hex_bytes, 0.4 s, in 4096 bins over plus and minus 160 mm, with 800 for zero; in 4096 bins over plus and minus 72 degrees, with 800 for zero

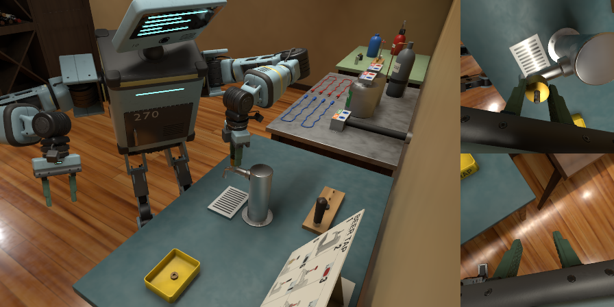R -457 580 651, 6 91 -41, -79 -21 -58, 50. L 31 565 851, -1 100 1, 34 1 -94, 34. Base. Camera 1533, 1 54 84, 100 -2 0

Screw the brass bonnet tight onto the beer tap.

8008008008008008008A77F67FA8037FC8037E9D18800800800
